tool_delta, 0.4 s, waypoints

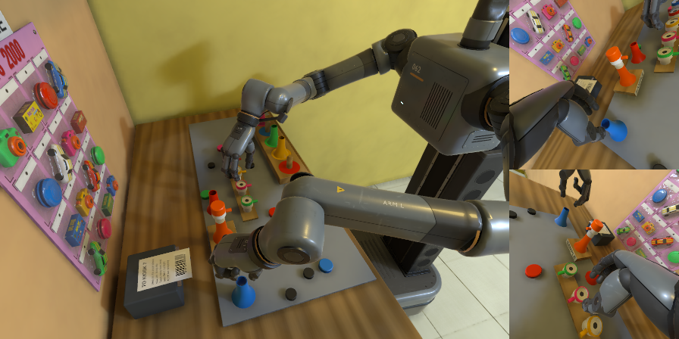R -56 514 596, 0 100 0, -63 0 -78, 42, tips 16 17 123, 26 76 124, 6 76 125, -13 41 66. L -45 503 275, -1 100 0, 94 0 -35, 34, tips 17 -21 124, 26 -72 125, 6 -72 124, -13 -41 66. Base. Camera 626, -2 65 76, 100 3 0

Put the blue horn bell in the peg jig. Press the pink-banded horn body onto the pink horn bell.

R501500510t500500500i500500500r500500500 L502500510500501500501t500500500i500501500m500501500r500500500 B500500500
